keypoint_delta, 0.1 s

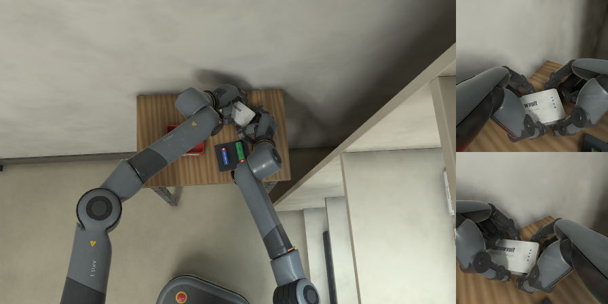R 78 1164 385, -51 76 40, 68 8 73, 37, tips 18 10 124, 27 82 125, 6 44 71, -13 41 63. L 46 1151 410, 31 93 -20, -46 -4 -89, 33, tips 17 -13 124, 26 -79 125, 6 -45 64, -14 -43 56. Base. Camera 1176, 2 97 24, 100 -2 0

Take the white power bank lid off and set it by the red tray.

R500498501514503511488500485t502537491i497465490m500500498r500500498 L500500500507500514493499487t508455485i496546480m500500500r500500500 B500500500
